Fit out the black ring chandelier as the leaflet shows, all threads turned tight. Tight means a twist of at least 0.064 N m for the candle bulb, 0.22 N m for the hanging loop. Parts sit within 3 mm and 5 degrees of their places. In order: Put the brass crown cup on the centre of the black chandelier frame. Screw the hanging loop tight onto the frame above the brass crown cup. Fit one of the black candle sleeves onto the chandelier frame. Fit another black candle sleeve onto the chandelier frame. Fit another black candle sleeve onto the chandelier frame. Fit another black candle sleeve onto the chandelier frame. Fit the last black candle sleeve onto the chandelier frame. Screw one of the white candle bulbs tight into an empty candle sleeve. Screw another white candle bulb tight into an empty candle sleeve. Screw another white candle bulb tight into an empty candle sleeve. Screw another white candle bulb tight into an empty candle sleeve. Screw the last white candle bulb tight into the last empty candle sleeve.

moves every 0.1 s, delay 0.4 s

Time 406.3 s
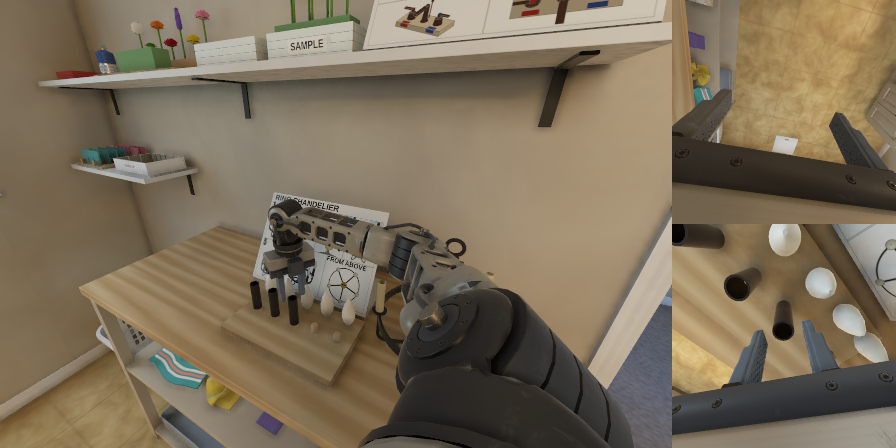C524 R474613388500600500585500553040e536561351 L415518257500600500453500412110e432478189 E438524

hold
hold
R500500500500500500481
hold
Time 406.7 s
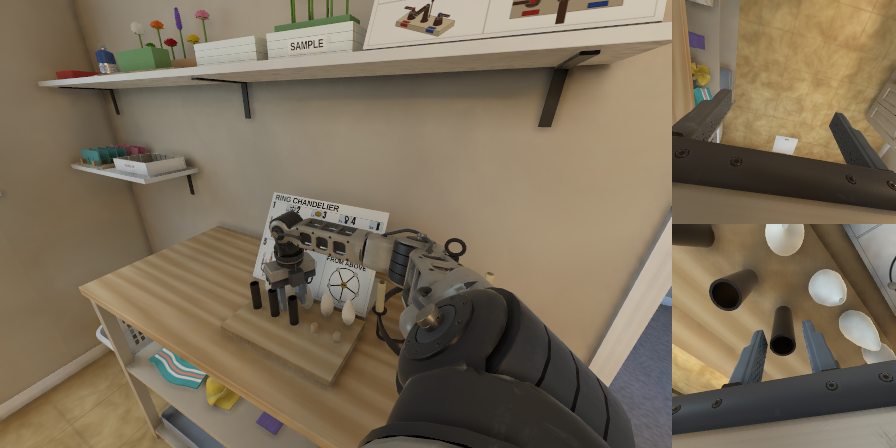C524 R474619389500600500585500553040e536563350 L415518257500600500453500412110e432478189 E438524

hold
R500500500
hold
R500500500500500500496
hold
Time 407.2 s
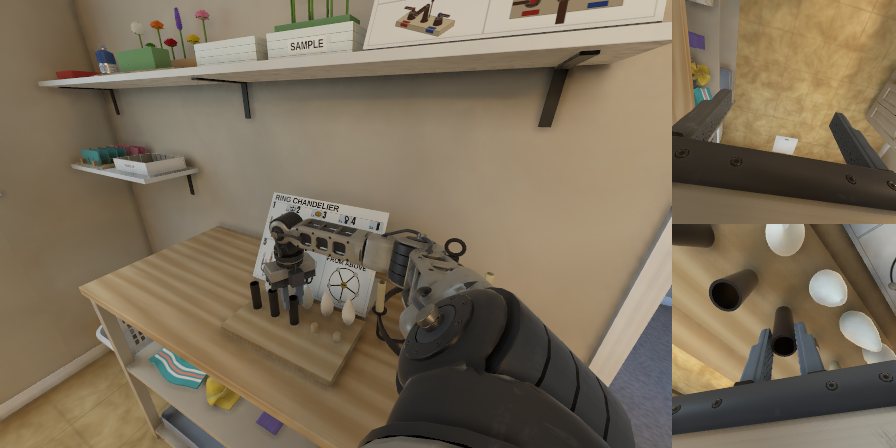C524 R474619389500600500585500553024e536563351 L415518257500600500453500412110e432478189 E438524

hold
R500488500
R501474500
R505463499
R513459498
R527461495
R541465493
R549468491
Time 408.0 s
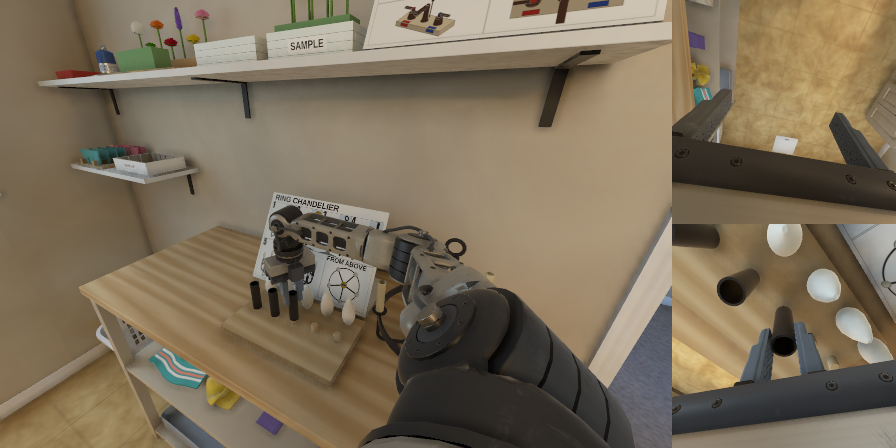C524 R474611388500600500585500553024e537559351 L415518257500600500453500412110e432478189 E438524

R552468490
R552467490
R552468490e533442468
R551469491
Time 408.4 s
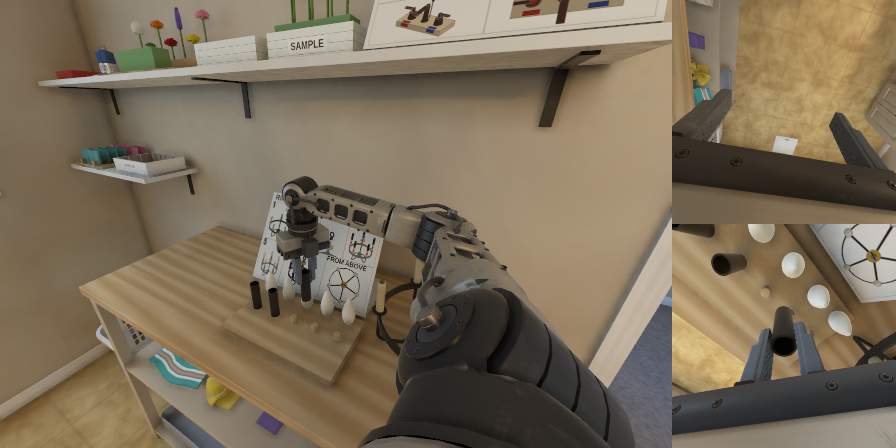C524 R488594386500600501585500553024e554543349 L415518257500600500453500412110e432478189 E438524

R547472492
R538481494499499499500
R527491495
R516503498
